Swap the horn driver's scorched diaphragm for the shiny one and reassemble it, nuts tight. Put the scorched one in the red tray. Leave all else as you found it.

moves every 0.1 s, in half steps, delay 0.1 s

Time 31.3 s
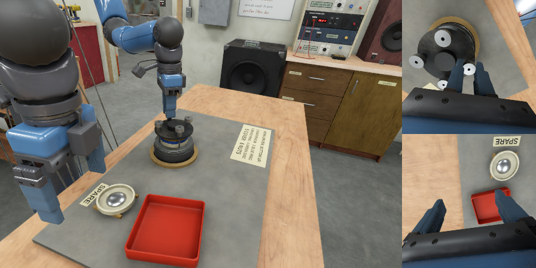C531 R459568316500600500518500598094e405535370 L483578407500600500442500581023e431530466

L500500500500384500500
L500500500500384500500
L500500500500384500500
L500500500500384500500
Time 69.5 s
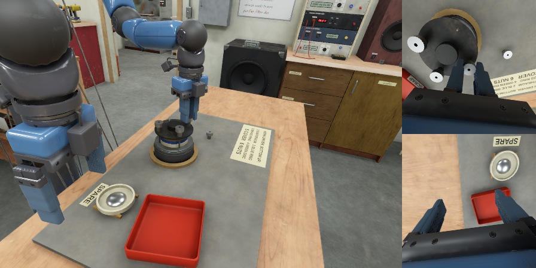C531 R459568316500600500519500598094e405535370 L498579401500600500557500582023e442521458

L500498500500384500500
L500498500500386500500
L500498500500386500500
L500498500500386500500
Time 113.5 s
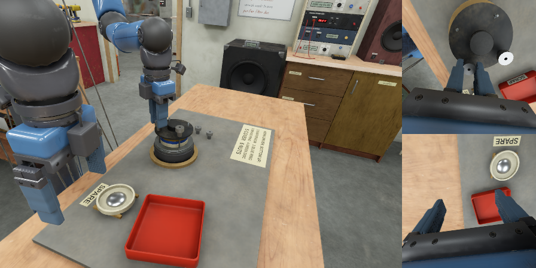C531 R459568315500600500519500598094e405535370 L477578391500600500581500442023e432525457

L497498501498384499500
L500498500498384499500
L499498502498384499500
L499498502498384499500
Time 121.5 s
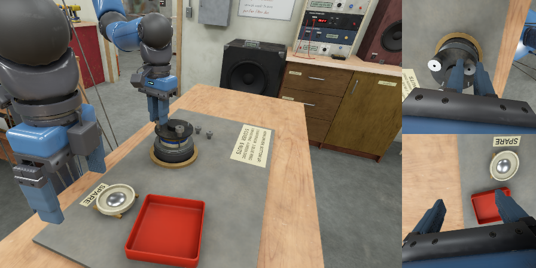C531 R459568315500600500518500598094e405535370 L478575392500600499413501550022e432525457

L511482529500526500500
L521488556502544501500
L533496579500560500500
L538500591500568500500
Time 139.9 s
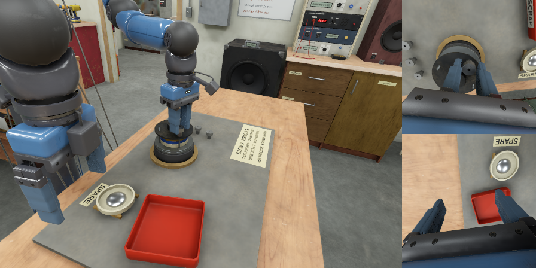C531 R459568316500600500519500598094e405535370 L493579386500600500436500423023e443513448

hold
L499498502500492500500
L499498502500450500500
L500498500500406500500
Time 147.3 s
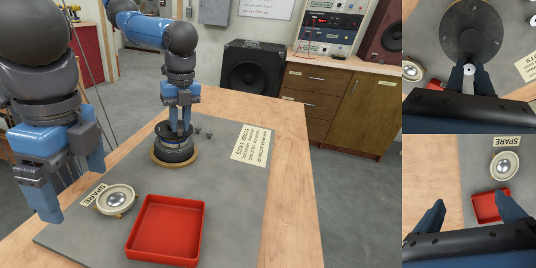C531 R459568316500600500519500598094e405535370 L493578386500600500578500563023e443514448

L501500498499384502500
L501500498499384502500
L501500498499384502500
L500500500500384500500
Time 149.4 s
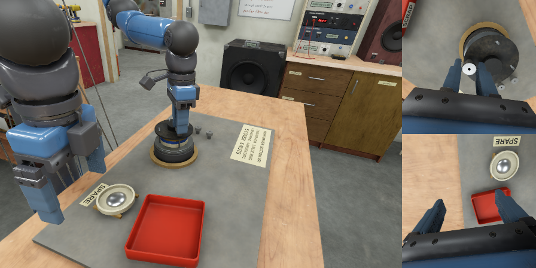C531 R459568316500600500519500598094e405535370 L493578386500600500485500599030e443514448

L500500500500616500500
L500498500500616500500
L499498502500616500500
L499500502500616500500
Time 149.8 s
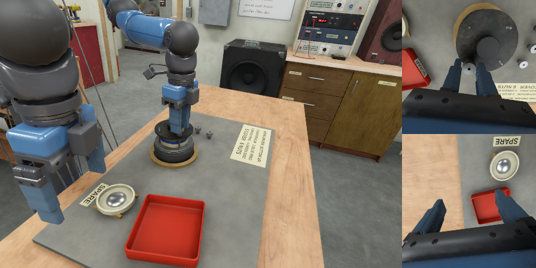C531 R459568315500600500518500598094e405535370 L493578386500600500568500574030e443514448

L498500499500616500500
L498500499500616500500
L500500500500616500500
L500500500500616500500
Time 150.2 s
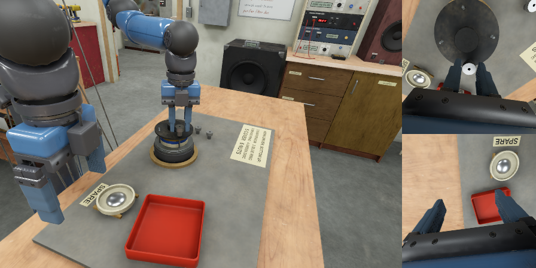C531 R459568316500600500519500598094e405535370 L493578386500600500600500493030e443514448

L500498500500616500500
L500498500500616500500
L500498500500616500500
L499500502500616500500
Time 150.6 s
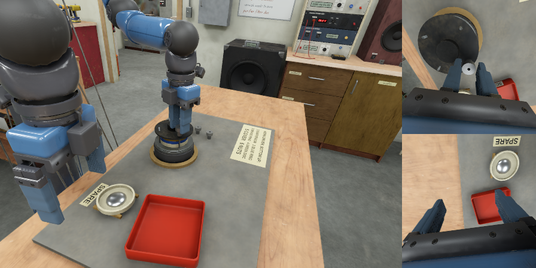C531 R459568316500600500519500598094e405535370 L493578386500600500557500418030e443513448

L499500502500616500500
L500500500500616500500
L500500500500616500500
L500500500500608500470
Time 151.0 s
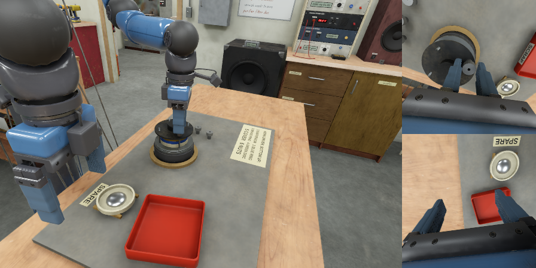C531 R459568316500600500519500598094e405535370 L493578386500600501472500404030e443513448

L500498500499566502500
L500498500499522502500
hold
L498500499498492499500
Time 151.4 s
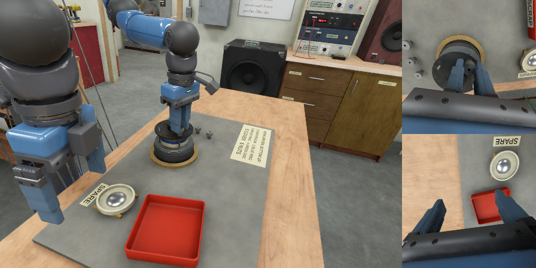C531 R459568316500600500518500598094e405535370 L493578386499600500436500423023e443513448

L498500499498450499500
L500500500500406500500
L500500500500386500500
L498500499500384500500
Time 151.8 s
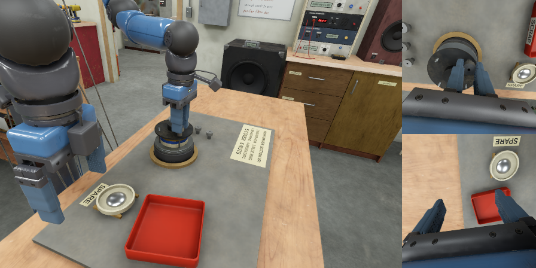C531 R459568316500600500518500598094e405535370 L493578386500600500479500402022e443513448

L498500499500384500500
L498500499500384500500
L498500499500384500500
L498500499500384500500
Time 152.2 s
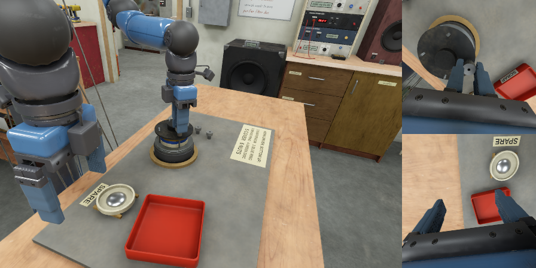C531 R459568316500600500518500598094e405535370 L493578386500600500563500423022e443514448

L498500499500384500500
L498500499500384500500
L498500499500384500500
L498500499500384500500
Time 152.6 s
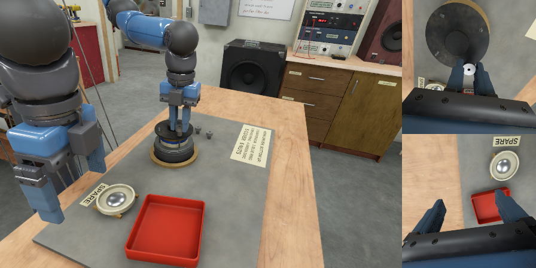C531 R459568316500600500518500598094e405535370 L493578386500600500600500501022e443514448

L500500500500384500500
L501500498500384500500
L501500498500384500500
L501500498500384500500
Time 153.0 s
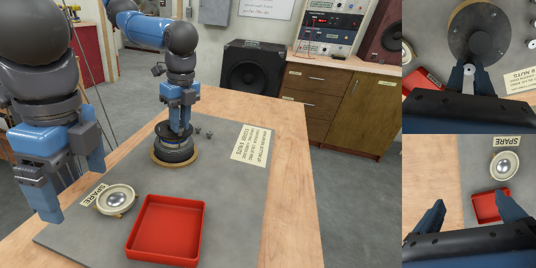C531 R459568316500600500519500598094e405535370 L493578386500600500562500579022e443514448

L500500500500384500500
L500500500500384500500
L500500500500384500500
L500500500500384500500
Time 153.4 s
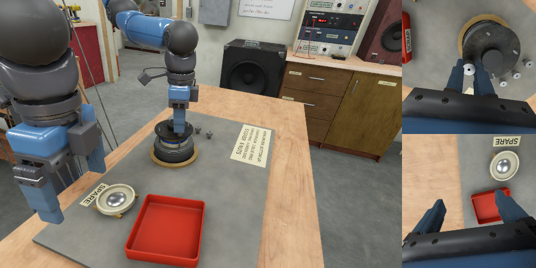C531 R459568315500600500519500598094e405535370 L493578386500600500478500597022e443514448

L500500500500384500500
L500500500500392500510
L500500500500432500508
hold
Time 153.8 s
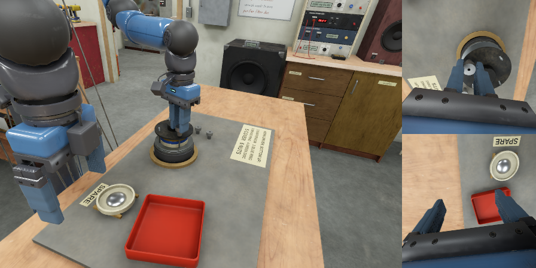C531 R459568316500600500519500598094e405535370 L493578386500600500414500550022e443514448

hold
L500498500500500500500
hold
hold
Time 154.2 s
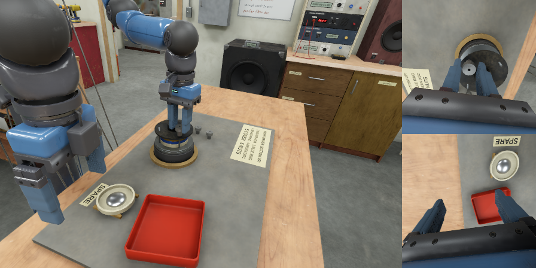C531 R459568315500600500519500598094e405535370 L493578386500600500411500546030e443514448

hold
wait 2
L500500500500550500500
L499500502500600500500
L499500502500614500500
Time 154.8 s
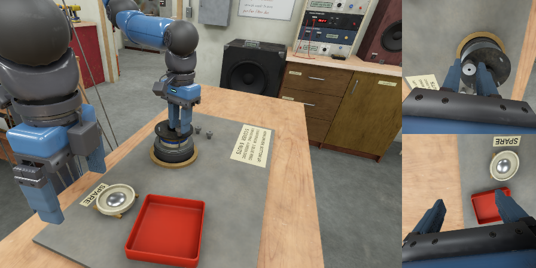C531 R459568315500600500519500598094e405535370 L493578386500600500435500576030e443514448

L500500500500616500500
L500500500500616500500
L500498500500616500500
L500500500500616500500
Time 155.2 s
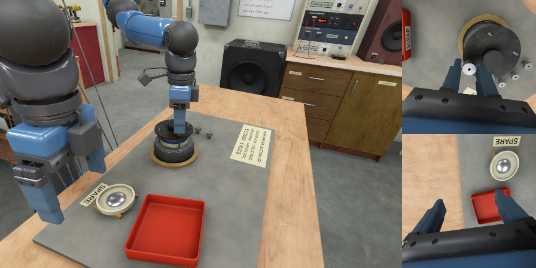C531 R459568316500600500518500598094e405535370 L493578386500600500529500596030e443514448

L500500500500616500500
L499498502500616500500
L499498502500616500500
L500500500500616500500
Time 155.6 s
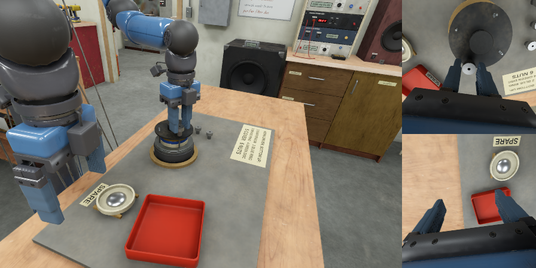C531 R459568316500600500519500598094e405535370 L493578386500600500588500547030e443514448

L500500500500616500500
L500500500500616500500
L500500500500616500500
L500498500500616500500
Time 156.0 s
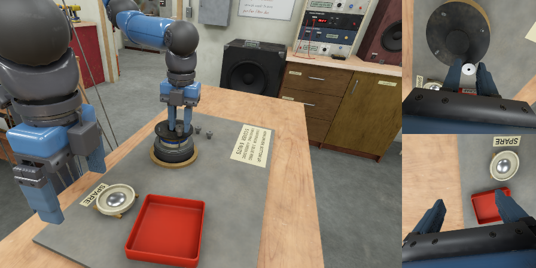C531 R459568316500600500519500598094e405535370 L493578386500600500592500461030e443514448

L497498501500616500500
L497500501500616500500
L500500500500616500500
L500500500498616499500
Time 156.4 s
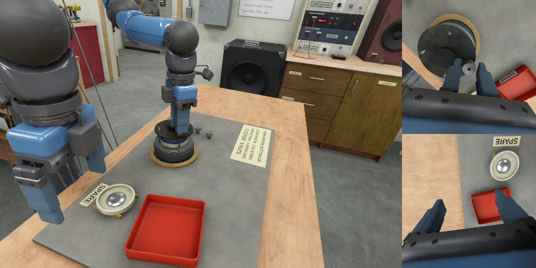C531 R459568316500600500519500598094e405535370 L493578386499600500527500404030e443513448

L500500500498616499500
L500500500500616500500
L500498500500608500469
L499498502500566500500
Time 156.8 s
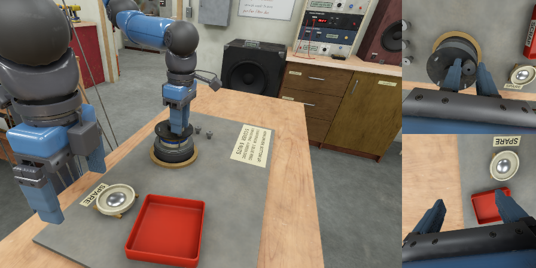C531 R459568316500600500519500598094e405535370 L493578386500600500444500417030e443513448

L499500502500522500500
L500500500
hold
hold
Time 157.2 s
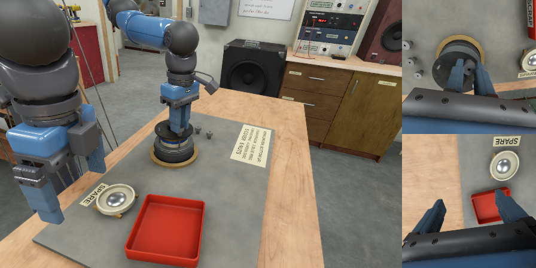C531 R459568316500600500518500598094e405535370 L493578386500600500436500423022e443514448

L500498500500492500500
L500498500500450500500
L500498500500406500500
L500498500500388500500
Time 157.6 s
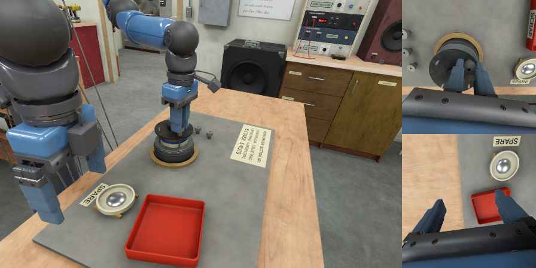C531 R459568315500600500518500598094e405535370 L493578386500600500469500405022e443514448

L500498500500384500500
L500498500500384500500
L500498500500384500500
L500498500500384500500
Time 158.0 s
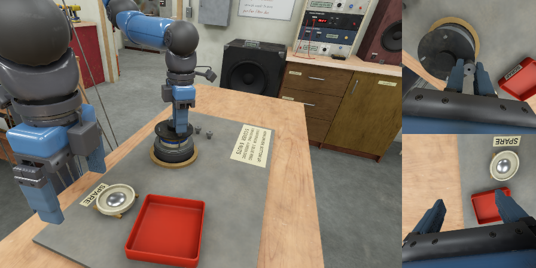C531 R459568315500600500519500598094e405535370 L493578386500600500554500416022e443514448

L500498500500384500500
L500498500500384500500
L500498500500384500500
L500498500500384500500
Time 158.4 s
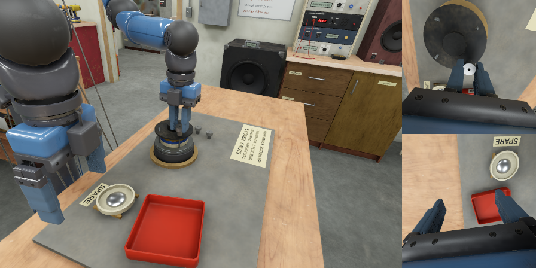C531 R459568316500600500518500598094e405535370 L493578386500600500600500490022e443514448

L500498500500384500500
L500498500500384500500
L500498500500384500500
L500498500500384500500
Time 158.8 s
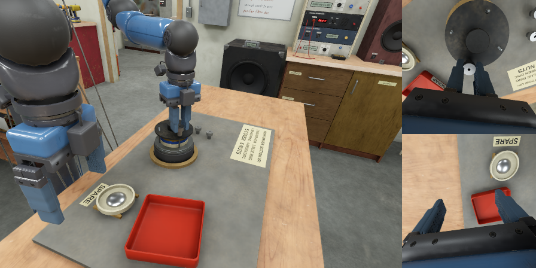C531 R459568316500600500518500598094e405535370 L493578386500600500570500571022e443514448

L500498500499384502500
L500498500499384502500
L500498500500384500500
L500496500500384500500
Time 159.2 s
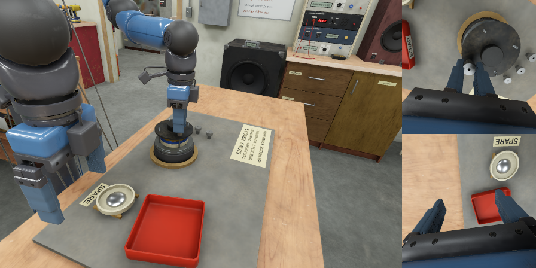C531 R459568316500600500519500598094e405535370 L493578386500600500488500599022e443514448

L500496500499384502500
L500494500500384500500
L500492500500392500500
L500492500498432499500
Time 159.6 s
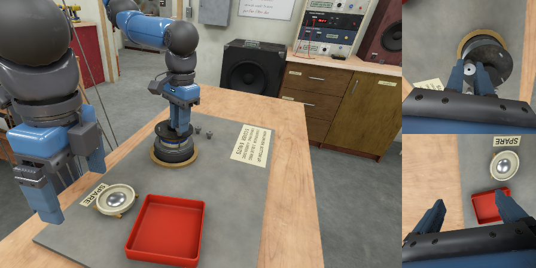C531 R459568315500600500519500598094e405535370 L493578386500600500417500555022e443514448

hold
L497500501500498500500
hold
L500500500
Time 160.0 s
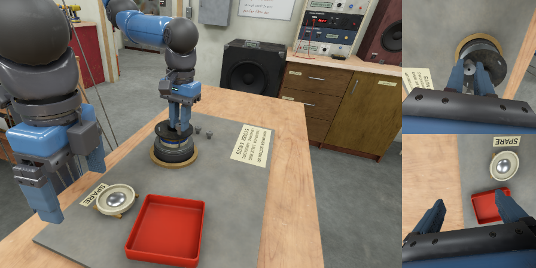C531 R459568316500600500518500598094e405535370 L493577386500600500412500547022e443514448

L500490500
L498482503500502500500
L496480516500514500500
L492482534500528500500
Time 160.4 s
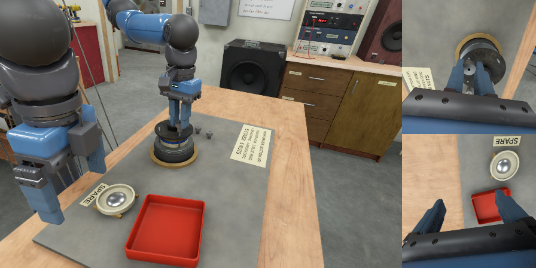C531 R459568315500600500519500598094e405535370 L492574387500600500414500551022e442515450

L485488563500548500500
L480496588500564500500
L477500600500570500500
L474502605502572501500
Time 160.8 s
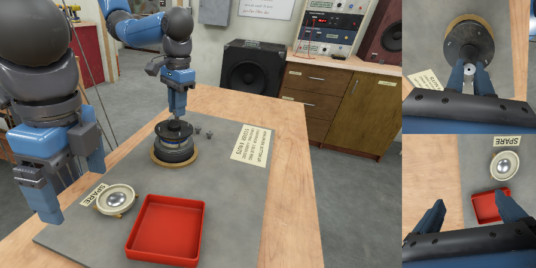C531 R459568315500600500518500598094e405535370 L488572404500600499444501583022e435527463

L474504605502572501500
L476508602502572501500
L478528591503574499500
L482552575503572499500
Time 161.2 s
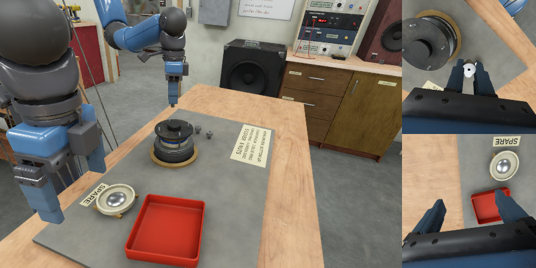C531 R459568316500600500519500598094e405535370 L483575426500600500497500600022e425536479

L489572547502572501500
L496584523500572500500
L498582508500572500500
L499568502500570500500
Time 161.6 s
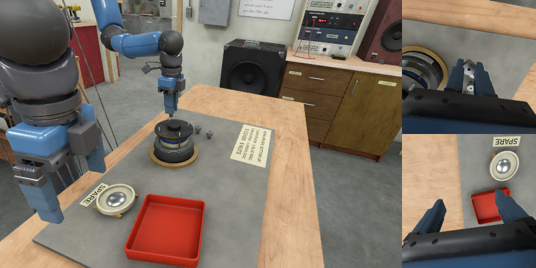C531 R459568316500600500519500598094e405535370 L481593433499600500550500586022e420538484

L500546500498558499500
L500528500498542499500
L499512502500524500500
hold
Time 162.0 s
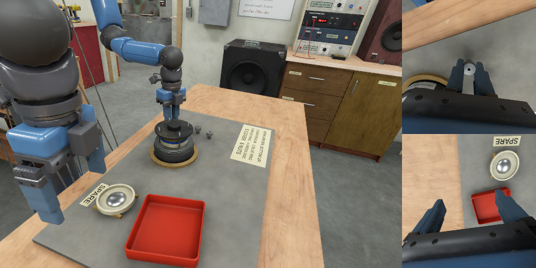C531 R459568316500600500519500598094e405535370 L481600433500600500576500565022e420538484

L500500500
L498500499500500500500
hold
L500498500
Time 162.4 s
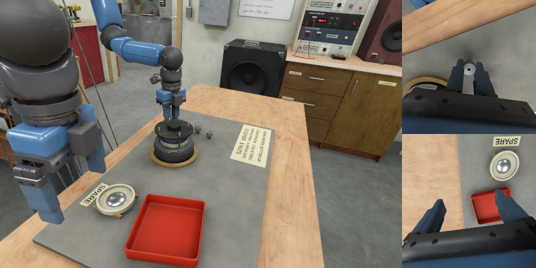C531 R459568315500600500518500598094e405535370 L481600433500600500576500564022e420538484

L500500500
L500504500
L500508500
L500510500
L500510500501500498514
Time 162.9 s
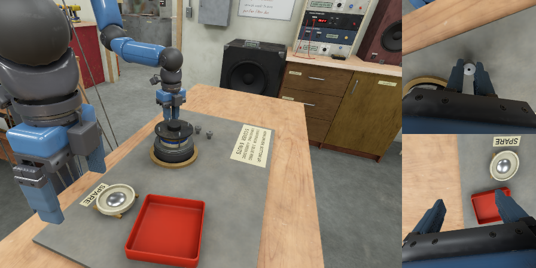C531 R459568316500600500519500598094e405535370 L481602433499600500576500565022e420538484

hold
L500500500500500500500
hold
hold
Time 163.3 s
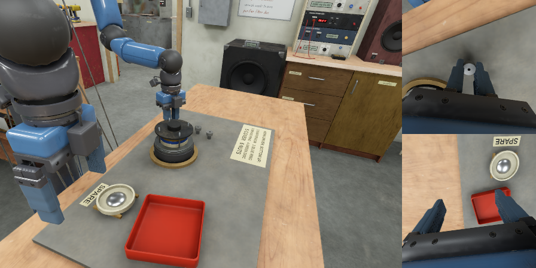C531 R459568316500600500518500598094e405535370 L481603433500600500576500565025e420538484

L499500502
hold
hold
hold
L500488500
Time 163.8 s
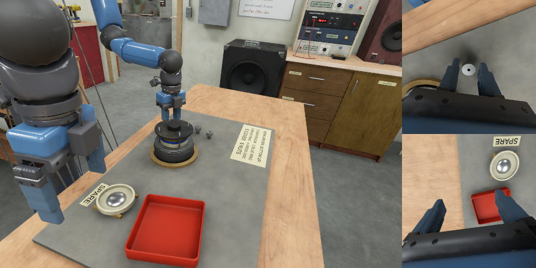C531 R459568316500600500518500598094e405535370 L481603433500600500576500565036e420538484

L500472500
L500448500500504500500
L500428496500508500517
L503416479500510500500
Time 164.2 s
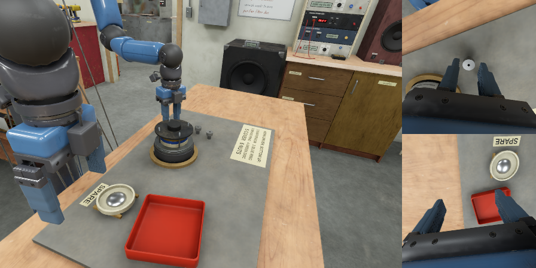C531 R459568316500600500518500598094e405535370 L481594433500600500578500563036e420538484

L507414460500512500500
L511434433500512500500
L517460410502512501500
L517482402502514501500
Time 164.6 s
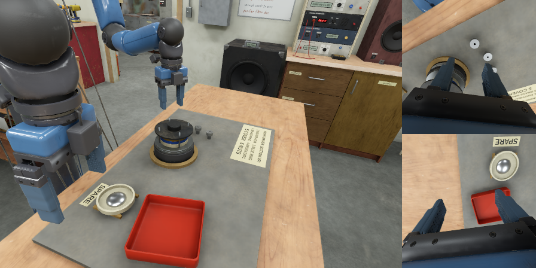C531 R459568316500600500519500598094e405535370 L483578422500600500583500556053e428534474

L517494402500514500500
L514498416497512501500
L511498433497512501500
L507500456498510499500
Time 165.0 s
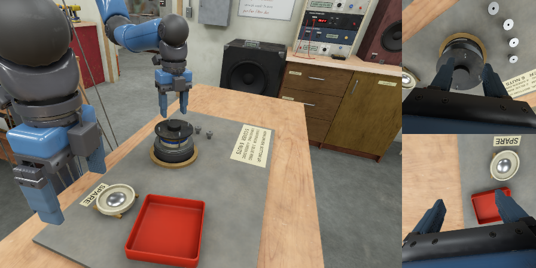C531 R459568315500600500518500598094e405535370 L487577402500600500588500547053e436525460

L503500474498508499500
L502500489
L502498497500502500500
hold
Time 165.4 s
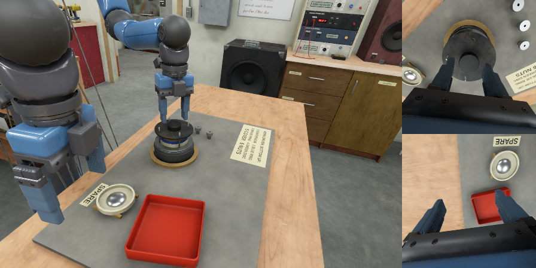C531 R459568316500600500518500598094e405535370 L488577396500600500591500543053e437523458

hold
hold
L500512500
L500526500
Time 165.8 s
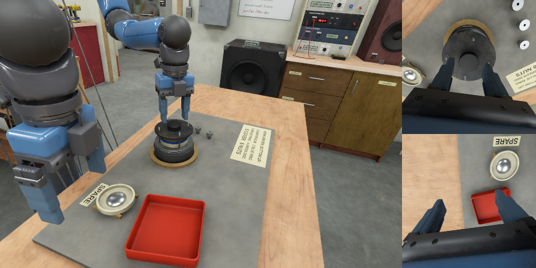C531 R459568316500600500519500598094e405535370 L488578396500600500591500542053e437523457

L499528502
L499524502
L500514500
L498506499
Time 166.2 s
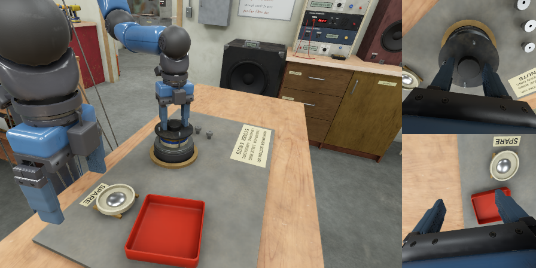C531 R459568316500600500519500598094e405535370 L488583396500600500591500542053e437523458

hold
L499498502500500500460
L500498500500500500460
L500500500500500500460
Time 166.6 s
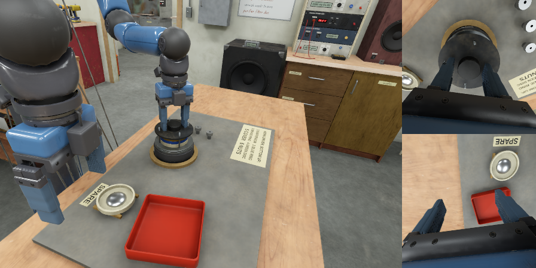C531 R459568316500600500519500598094e405535370 L488583396500600500591500542053e437523458

hold
hold
L500498500500500500460
L500498500500500500490
